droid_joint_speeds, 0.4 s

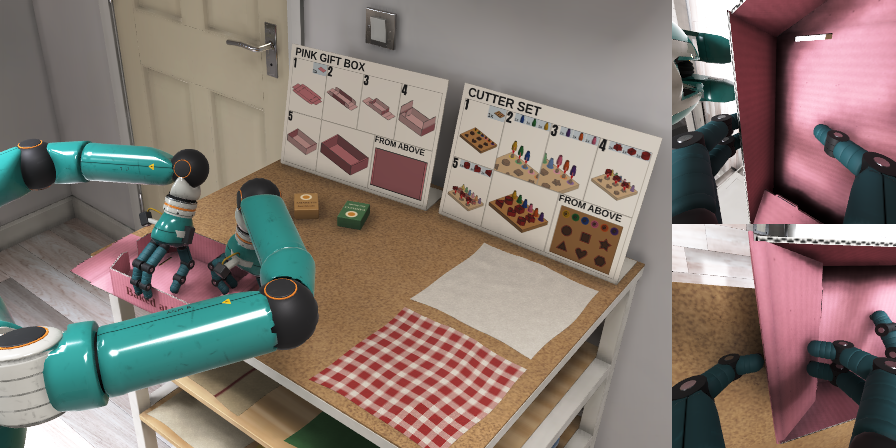R joints 110 62 -71 94 102 -81 -40, 548 -119 38, -4 23 -97, -11 97 24, 42, tips 0 -29 129, 12 31 131, -12 30 130. L joints 113 38 -71 76 -66 102 72, 473 22 35, -46 -5 -88, 88 10 -47, 67, tips 0 41 142, 12 -43 144, -12 -42 144. Torso joints 343. Base. Camera -197 -973 897, 65 55 -53, 64 -76 0

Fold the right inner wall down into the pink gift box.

[0.04, -0.06, -0.08, 0.01, -0.12, -0.07, 0.09, 0.71, 0.000, 0.009, 0.000, 0.000, -0.008, -0.003, 0.000, -0.005, -0.003, 0.00, 0.00, 0.00, 0.00, 0.00, 0.00, 0.00, 0.44, 0.000, 0.003, 0.002, 0.000, 0.000, 0.000, 0.000, 0.000, 0.000, 0.000, 0.000, 0.000, 0.000]
